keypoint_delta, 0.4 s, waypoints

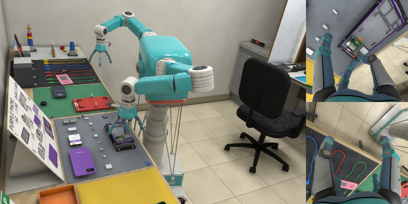R -303 637 1769, 0 100 0, 16 0 -99, 126, tips 0 -73 123, 72 0 123, 0 72 123, -72 0 123. L -49 664 982, -1 100 0, -41 0 91, 4, tips 0 9 123, 76 0 122, 0 -9 124, -76 0 122. Base. Camera 740, 5 46 89, 99 -11 0

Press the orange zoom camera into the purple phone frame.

R500500500 L506517495503500495500500503t500492495i500500500m500513492r500500500 B500500500
